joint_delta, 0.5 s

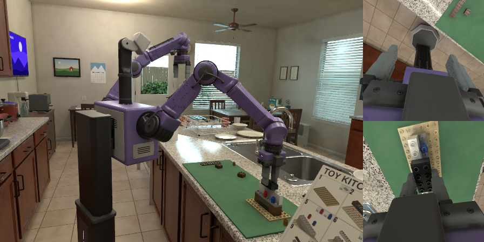R joints 157 24 -47 99 17 -56 75, 351 -597 129, 0 0 -100, -92 39 0, 30. L joints 154 -3 33 39 57 -159 95, 480 95 526, 0 0 -100, 0 -100 0, 94. Torso joints 809. Base. Camera -520 -1046 523, 65 74 -18, 75 -66 3

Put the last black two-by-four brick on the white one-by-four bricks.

R494504503502498510497470 L500500500499501499501500
